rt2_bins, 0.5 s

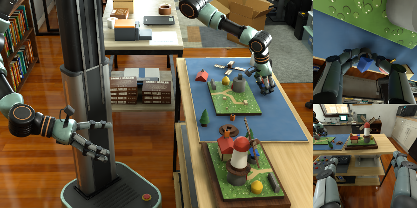R 461 -327 190, 65 70 -29, 74 -67 3, 126, tips 0 -75 146, 12 74 147, -12 74 147. L 491 499 37, 10 24 -97, -92 40 0, 26, tips 0 23 145, 12 -19 147, -12 -20 147. Base. Camera 1186 -832 862, -60 59 -53, 70 72 0

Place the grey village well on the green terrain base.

0 128 128 128 128 128 128 0 128 128 128 128 128 128 128 128 128 145 96 146 123 123 72 233 128 131 129 128 127 129 128 127 128 128 128 128
